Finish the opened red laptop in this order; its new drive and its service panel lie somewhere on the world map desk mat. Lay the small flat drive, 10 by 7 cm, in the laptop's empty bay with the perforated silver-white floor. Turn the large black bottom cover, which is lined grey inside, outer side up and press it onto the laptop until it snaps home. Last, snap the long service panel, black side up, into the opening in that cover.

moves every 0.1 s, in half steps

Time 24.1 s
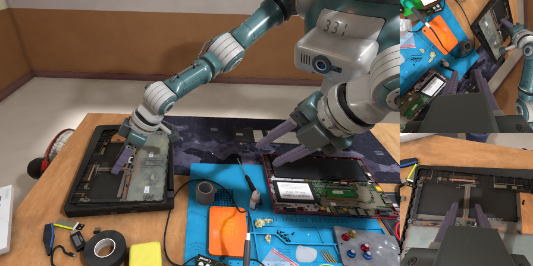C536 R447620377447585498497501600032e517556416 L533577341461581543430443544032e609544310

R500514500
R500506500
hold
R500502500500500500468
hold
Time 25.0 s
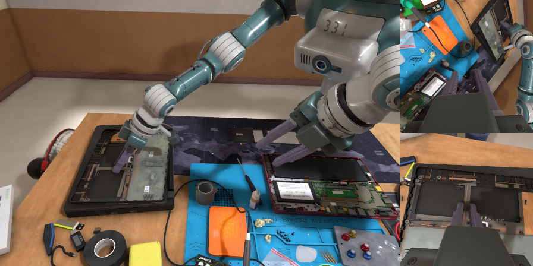C536 R447621377446584498497500600011e518556415 L533577341461581543430443544032e609544310

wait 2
R502500499 L500498500
R502490499e500488500 L500488500e500488500
R502476499e499472498 L500474500e500474500
R497458499e499456498 L500460500e502458499
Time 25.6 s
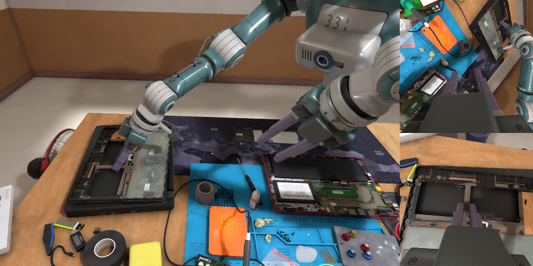C536 R447618377447585498497501600011e518554415 L533573341461581543430443544032e609541310

R500448500e499456503 L500450500e500452500
R500438500e497456510 L500440500e499448498
R501444502e499456507 L500444500e497450499
R498450501e498454501 L500452500e500454500
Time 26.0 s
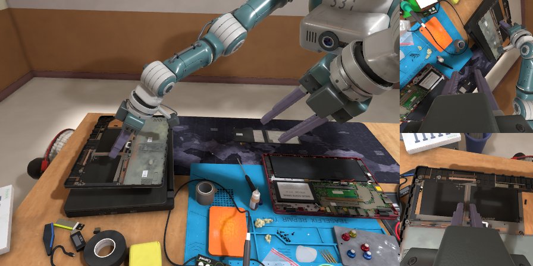C536 R447608377447585498497501600011e517545417 L533564341461581543430443544032e609531310

R500456500e500454500 L500458500e500456500
R500456500e500456500 L500458500e500456500
R500456500e500456500 L500458500e500456500
R500458500e501456497 L500458500e500456500
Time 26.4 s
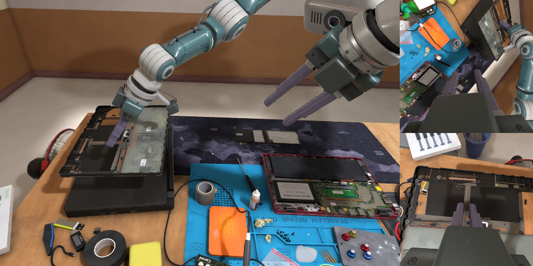C536 R447599377447585498497501600011e517536417 L533555341461581543430443544032e609522310

R500456500e501454497 L500456500e500456500
R500456500e500454500 L499456498e500456500
R500456500e500454500 L500456500e500456500
R500458500e501454497 L500460500e500458500
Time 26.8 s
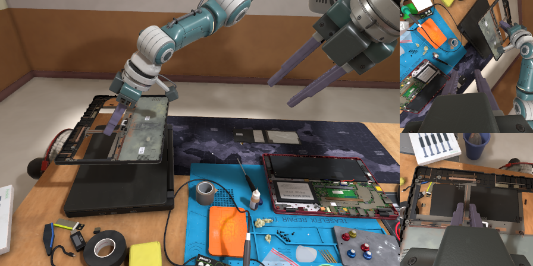C536 R447590377447584498497501600011e517527416 L533545341461581543430443544032e609514310

R500468500e503452490 L500470500e503462501
R500482500e503468490 L500484500
R500494500e500488496
hold
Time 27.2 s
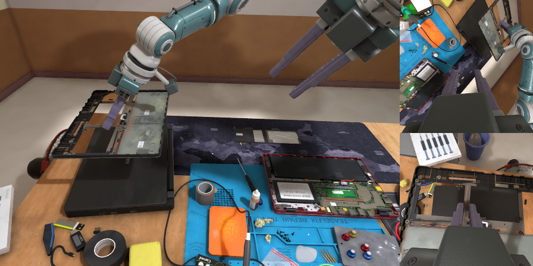C536 R447587377447585498497501600011e518521415 L533542341461581543430443544032e609508310

hold
hold
hold
R500486500 L498500501503500501500
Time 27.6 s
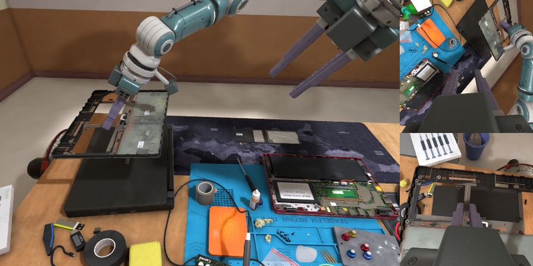C536 R447587377447585498497501600011e518521415 L533542341461581543430443544032e609509310

R503474501499500498500 L496502501
R519472499493500492500 L497504503507498501500
R537476496482498483500 L495506504510496504500
R555484493473498476500 L496510506515494505500
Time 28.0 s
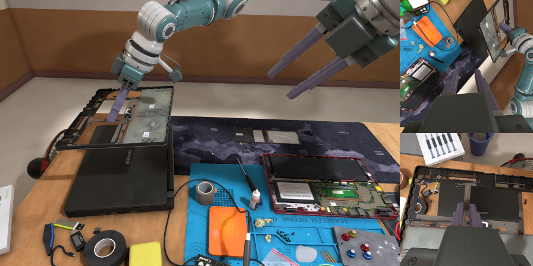C536 R452581376453588490496509600011e517524422 L532543342458578547431439539032e610510311

R563488492468498474500 L492512507517494506500
R569490489467498472500 L490514508520494507500
R569490489467498472500 L491516510521494509500
R569488489467498472500 L491516510523494510500
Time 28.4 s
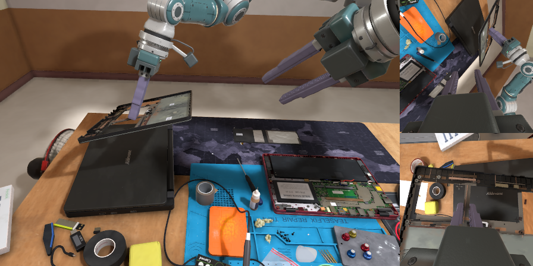C536 R466579374469590470499532595011e519530433 L530546344453569555433431528032e613515312

R568488487469498472500 L491514510523494510500
R568486487469498472500 L489514511523494508500
R568484486467498472500 L489514511523494508500
R566480488467498472500 L489514511523492508500
